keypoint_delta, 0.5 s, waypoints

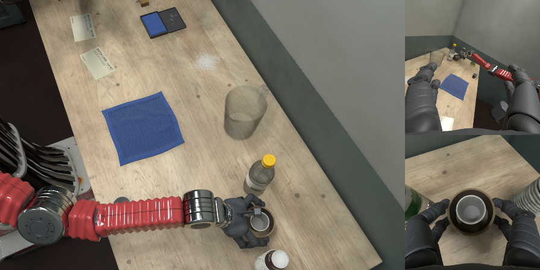R 180 888 174, 68 73 2, 3 0 -100, 75, tips 19 -48 147, 18 43 146, -18 44 146, -18 -47 147. L -315 549 766, 52 11 -85, -74 -43 -51, 126, tips 18 74 147, 18 -74 147, -18 -74 147, -18 74 147. Camera 924, 3 90 44, 100 -4 0

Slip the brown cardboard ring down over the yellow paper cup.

R500500500500501507500501494t500495500i500505500m500505500r500495500 L500500500
